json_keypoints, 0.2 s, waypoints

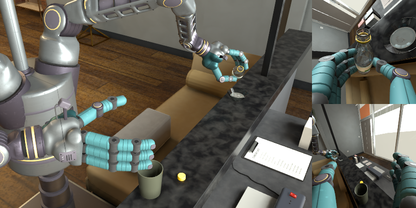R 625 -110 344, 56 83 -7, 82 -56 -12, 202, tips 0 -119 232, 37 116 235, 0 116 235, -37 116 235. L 586 870 102, 60 55 -58, -15 -63 -76, 55, tips 0 42 231, 37 -36 234, 0 -42 234, -37 -37 234. Camera 1086 -665 874, -47 70 -54, 83 56 0
{"right": {"points": [558.1, -209.3, 352.3, 534.9, -47.7, 357.0, 716.0, -172.9, 331.2], "thumb": [0.0, -119.0, 232.1], "index": [36.8, 116.4, 234.7], "middle": [0.0, 116.4, 234.7], "ring": [-36.8, 116.4, 234.7]}, "left": {"points": [514.6, 803.5, 171.3, 580.7, 845.9, 73.0, 592.3, 893.5, 130.3], "thumb": [0.0, 42.0, 231.1], "index": [36.8, -35.7, 234.4], "middle": [0.0, -41.7, 234.3], "ring": [-36.8, -36.6, 234.2]}}

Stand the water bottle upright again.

{"right": {"points": [558.5, -210.3, 351.9, 535.2, -48.7, 356.7, 716.4, -173.8, 330.9], "index": [36.8, 116.3, 234.7], "middle": [0.0, 116.3, 234.7], "ring": [-36.8, 116.3, 234.7]}, "left": {"points": [506.1, 795.6, 183.9, 578.5, 838.6, 93.0, 577.6, 883.7, 134.3], "thumb": [0.0, 17.1, 223.2], "index": [36.9, -20.5, 230.4], "middle": [0.0, -28.3, 231.2], "ring": [-36.9, -22.7, 230.4]}}
